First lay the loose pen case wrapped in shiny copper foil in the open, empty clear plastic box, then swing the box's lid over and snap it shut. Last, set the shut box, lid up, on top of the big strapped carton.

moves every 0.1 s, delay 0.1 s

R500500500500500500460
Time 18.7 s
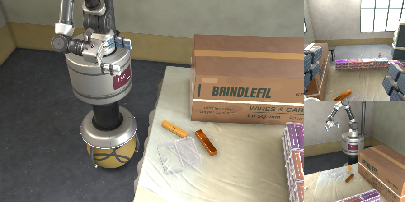C543 R474681509596507474473524407120e426616579

R505505500501501501460
R513513499504503503460
R525524498506505506460
R534532497508506509460
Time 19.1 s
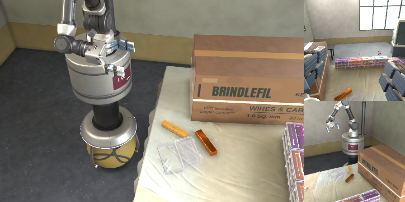C543 R479686508595511471469527409101e428616579

R540540498509507512461
R542543498509507514500
R543544498509506515500
R543544497508505515500
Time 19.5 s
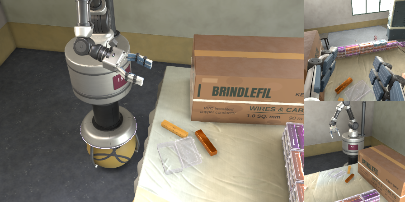C543 R493700507590528466458531415068e433616578

R543544497507505515500
R543544497507505516500
R543544497506505516500
R543544497505505516500
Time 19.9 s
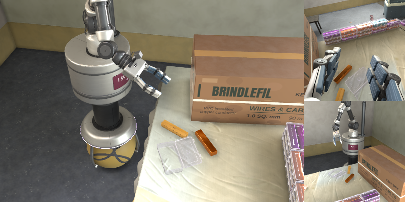C543 R509717505580549465447530421062e443618574

R542544498505505516500
R543544498504505516500
R543545497504506516500
R543545497504507515500
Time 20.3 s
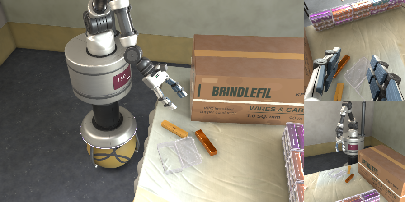C543 R526734503566566464436523427062e457624569

R543544497503508515500
R542544497503509514500
R542545497503510514500
R542545496503510513500
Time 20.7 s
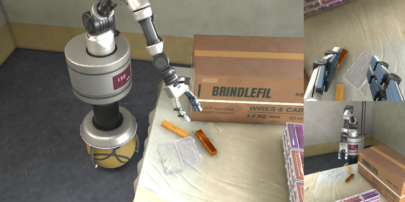C543 R542751502547579462425514435062e474635565

R542544496502511511500
R542544496503512510500
R540545496503513509500
R537545496504512507500
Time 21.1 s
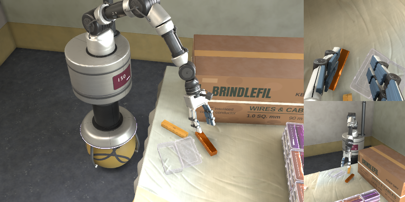C543 R558769500528587460415504448062e492652563

R529539497503511505500
R520531498502509503500
R511519499501506501500
R504509500
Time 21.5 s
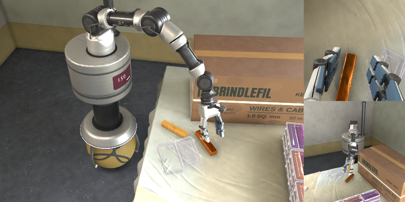C543 R568784499516591461408500461062e504676562

hold
hold
hold
hold
R501501500500500500494
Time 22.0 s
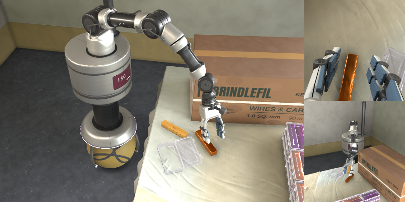C543 R568784499517591461408500462062e504676562

R501508500500499500500
R500517501
R499527502500499500500
R500531503500498500500
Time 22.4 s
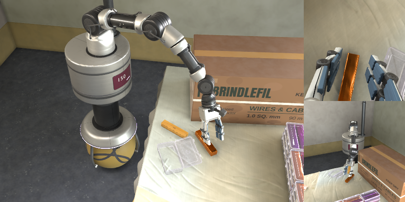C543 R569790499517591461408500461056e505681561

R500531503
R500527502
R500522501
R500517500
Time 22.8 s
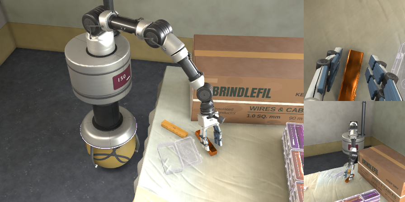C543 R569800500517591461409500459056e506687561

R500511500
hold
hold
hold
R500500500500500500475
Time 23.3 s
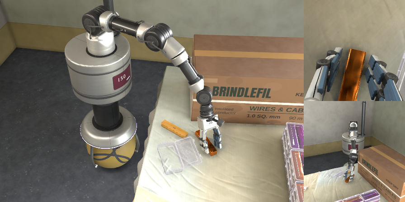C543 R569803500517591461409500459056e507691561

hold
hold
hold
hold
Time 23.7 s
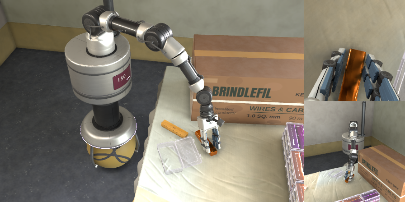C543 R569803500517591461409500459038e507692561

hold
R499494500
R499483500
R495470496
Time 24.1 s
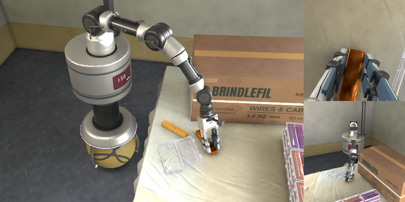C543 R568802500517591461409500459034e506691561

R486459492501501501500
R474459485502503502500
R463464480503505502500
R454475475504507503500
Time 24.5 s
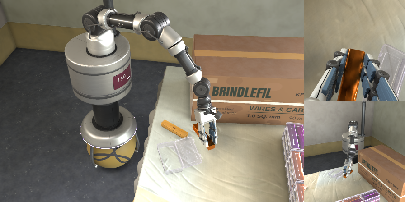C543 R560786495515591462407500462034e501674558

R449483472504507503500
R447491471504507504500
R447498472504507503500
R449505472503507503500
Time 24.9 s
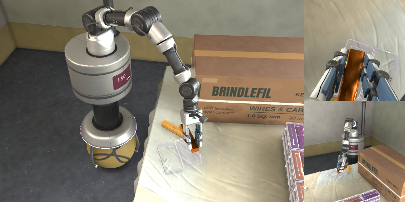C543 R542781487509594466405498470034e494668553

R451512473503506503500
R461516479502505502500
R474518486
R488514493
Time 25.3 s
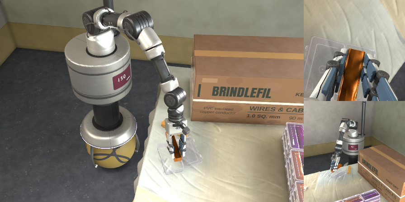C543 R524786478504595469403497477034e485668546

R496508497
hold
R500500501
hold
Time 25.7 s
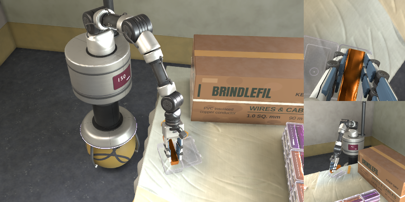C543 R522789477504595469403497477034e484671544

R500501500
R499507499
R498514498
R499516497
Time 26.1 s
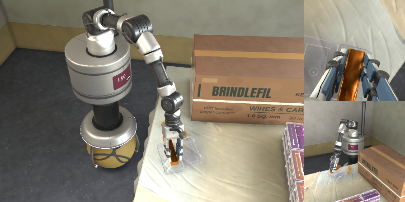C543 R522792476504595469403497477034e485673543

R500514496
R501510497499500500500
R501507497498500499500
R500506499496500499500
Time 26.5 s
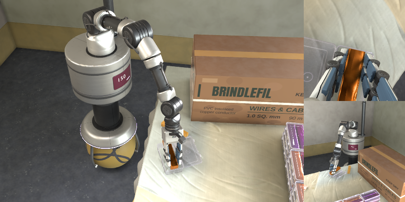C543 R522796475504595468403496477034e485676542

R499505500496500499500
R499506501495500499500
R500507502495500499500
R500510503495500499500
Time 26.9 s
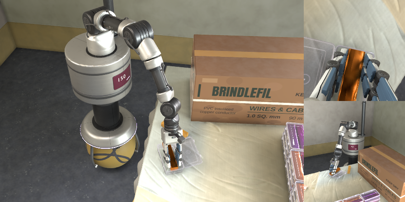C543 R522798475505593463403496478034e486677542

R500511500496500499500
R499509489498503499500
R499504476499506499500
R498500465500509500500
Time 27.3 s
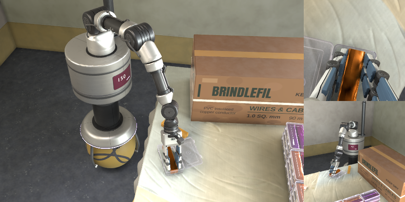C543 R521802473505591458402496480034e487680542

R499499462500510500500
R499499465500509500500
R499500473499507500500
R500500485499504500500
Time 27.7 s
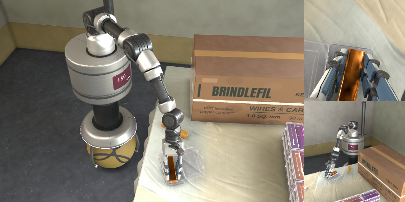C543 R520802458500591458400496493034e484693538

hold
hold
hold
R500500500500500500510
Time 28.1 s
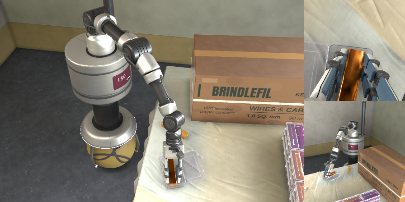C543 R520802457499591458400496495034e484694538

R500500500500500500505
hold
hold
R500499500
R500493500
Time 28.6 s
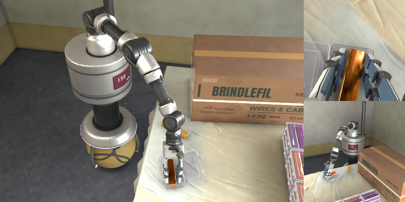C543 R520802457499591458400496495039e484694538

R500485500
R500477500
R500473500
R500476500
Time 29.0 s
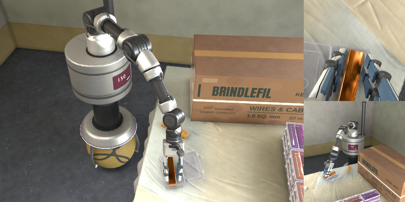C543 R520796457499591457400496495039e484687539

R500481500
hold
R500496500
hold
